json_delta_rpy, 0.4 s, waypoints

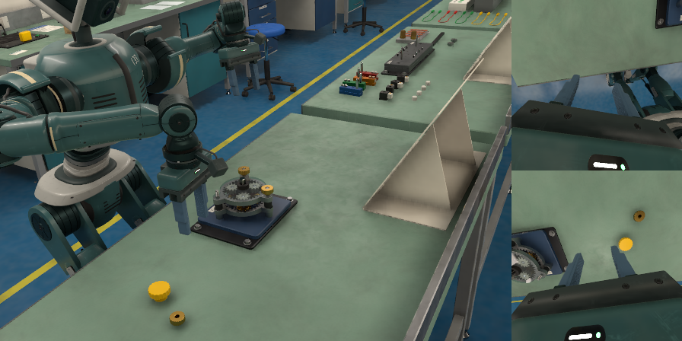R 504 -235 141, 1 1 -100, 8 -100 -1, 51. L 272 326 186, 19 -8 -98, -36 -93 1, 61. Base. Camera 1059 -863 669, -48 74 -46, 85 52 -6

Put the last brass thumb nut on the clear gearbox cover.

{"right": {"position": {"x": 28.1, "y": -103.5, "z": -10.8}, "rotation": {"roll": -0.8, "pitch": -0.2, "yaw": 21.8}}, "left": {"position": {"x": 0.1, "y": 0.2, "z": -0.1}}, "base": {"forward": 0.1, "left": 0.0, "turn_left": 0.0}}
